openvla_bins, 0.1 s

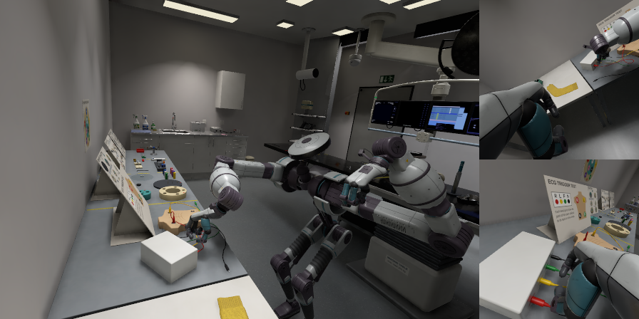R -195 355 1049, -25 97 -7, -78 -16 61, 10, tips 24 37 133, 26 80 136, 9 54 93. L 413 174 882, -9 97 22, 85 -4 53, 9, tips 24 -37 133, 26 -79 135, 8 -54 93. Base. Camera 663, 9 -97 -22

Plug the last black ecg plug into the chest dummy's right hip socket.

137 126 125 126 110 125 21 128 128 128 128 128 128 128 128 128 128 128 128 128 128 128 19 128 128 128 128 128 128 128 128 128 128 128 128
